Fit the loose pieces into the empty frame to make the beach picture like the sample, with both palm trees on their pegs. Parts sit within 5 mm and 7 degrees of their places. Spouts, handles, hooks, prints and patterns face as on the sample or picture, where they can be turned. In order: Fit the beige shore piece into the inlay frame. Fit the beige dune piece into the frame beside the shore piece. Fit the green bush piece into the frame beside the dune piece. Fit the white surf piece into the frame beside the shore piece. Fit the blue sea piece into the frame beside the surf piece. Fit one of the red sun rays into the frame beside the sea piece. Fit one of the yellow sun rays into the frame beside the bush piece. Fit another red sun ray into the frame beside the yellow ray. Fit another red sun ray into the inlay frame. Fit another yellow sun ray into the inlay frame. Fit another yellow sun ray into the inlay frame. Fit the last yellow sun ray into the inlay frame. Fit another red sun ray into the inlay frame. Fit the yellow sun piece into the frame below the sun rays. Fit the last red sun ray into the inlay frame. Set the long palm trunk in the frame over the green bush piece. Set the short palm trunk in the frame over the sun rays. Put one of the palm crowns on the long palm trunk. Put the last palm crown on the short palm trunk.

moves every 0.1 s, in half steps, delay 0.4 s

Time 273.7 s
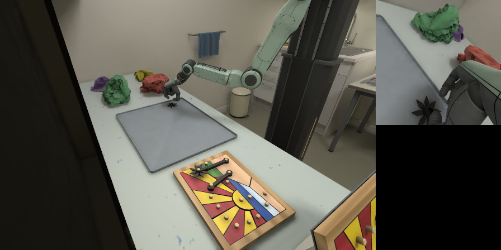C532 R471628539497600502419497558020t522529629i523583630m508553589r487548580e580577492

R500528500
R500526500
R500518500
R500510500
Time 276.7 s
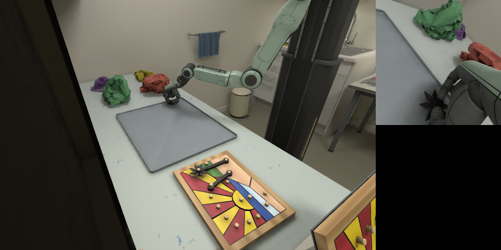C532 R471632539497600502418496558007t523537628i524573630m508553578r487549571e580577492

R500492500
hold
hold
R506498481
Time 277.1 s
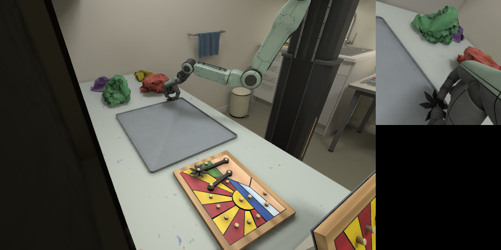C532 R471626539497600502418496558008t523537628i524573630m508554576r487550568e580577492

R510496461
R515496439500502500500
R520494422500504500500
R526494409502504501500
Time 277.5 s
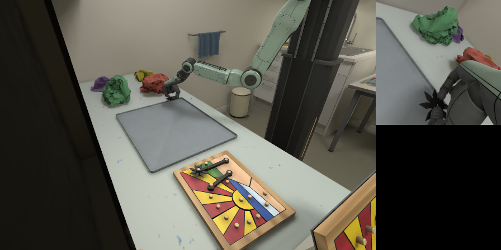C532 R471626539497600502418496558008t523537628i524573630m508554576r487552567e579577492

R526494402
R527496401500502500500
R527496401498504499500
R525496400498504499500
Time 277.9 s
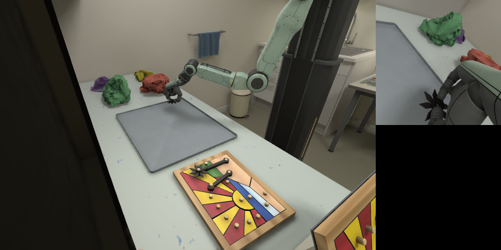C532 R475624524497600503420496559008t523537628i524573630m508554576r487552567e585580487

R525496400500504500500
R527496401
R527498401499502497500
R525498400499504497500
